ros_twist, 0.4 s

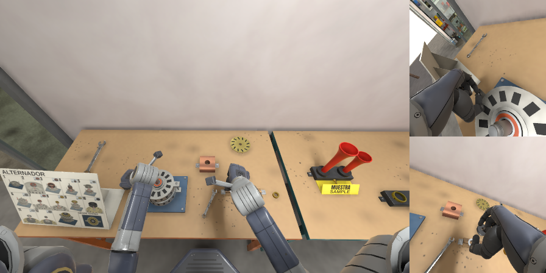R 401 -92 188, 14 17 -98, 96 -27 9, 13, tips 17 27 106, 17 67 108, 7 43 74, -10 40 66, -21 39 60. L 414 292 118, 0 0 -100, -40 -92 0, 1, tips 17 -34 106, 19 -56 108, 7 -44 70, -10 -40 63, -21 -39 57. Base. Head 0 50. Camera 109 0 810, 64 0 -77, 0 -100 0

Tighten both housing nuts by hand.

right_twist: {linear: {x: 0.000, y: 0.000, z: 0.000}, angular: {x: 0.00, y: 0.00, z: 0.00}}
right_gripper: {position: 0.014}
right_thumb: {thumb_x: 0.000, thumb_y: 0.000, thumb_z: 0.000}
right_index: {index_x: 0.000, index_y: 0.000, index_z: 0.000}
right_middle: {middle_x: 0.000, middle_y: 0.000, middle_z: 0.000}
right_ring: {ring_x: 0.000, ring_y: 0.000, ring_z: 0.000}
right_little: {little_x: 0.000, little_y: 0.000, little_z: 0.000}
left_twist: {linear: {x: 0.000, y: 0.000, z: 0.000}, angular: {x: 0.00, y: 0.00, z: 0.00}}
left_gripper: {position: 0.000}
left_thumb: {thumb_x: 0.000, thumb_y: -0.004, thumb_z: -0.002}
left_index: {index_x: 0.000, index_y: 0.004, index_z: -0.002}
left_middle: {middle_x: 0.000, middle_y: 0.000, middle_z: -0.010}
left_ring: {ring_x: 0.000, ring_y: -0.002, ring_z: -0.010}
left_little: {little_x: -0.001, little_y: -0.002, little_z: -0.009}
cmd_vel: {linear: {x: 0.000, y: 0.000}, angular: {z: 0.000}}
head: {pan: 0.00, tilt: 0.00}
